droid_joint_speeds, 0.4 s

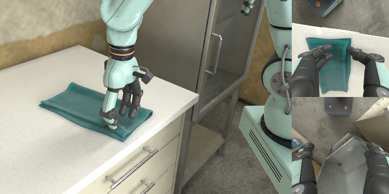R joints -42 36 -6 83 -39 89 -75, 529 60 1152, 0 0 -100, 0 100 0, 152, tips 0 -92 177, 15 90 178, -15 90 178. L joints 46 -1 -28 128 -20 39 -111, 149 609 957, 0 0 -100, -84 55 0, 45, tips 0 34 176, 15 -33 178, -15 -33 178. Torso joints 536. Camera -496 635 1417, 85 -12 -52, -10 -99 5

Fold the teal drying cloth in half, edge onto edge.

[0.00, 0.01, 0.00, -0.01, 0.00, 0.00, 0.00, 0.00, 0.000, 0.000, 0.000, 0.000, 0.000, 0.000, 0.000, 0.000, 0.000, -0.06, -0.21, 0.07, -0.30, -0.26, 0.60, -0.06, 0.02, 0.000, 0.132, 0.005, 0.000, -0.136, 0.003, 0.000, -0.136, 0.003, 0.000]
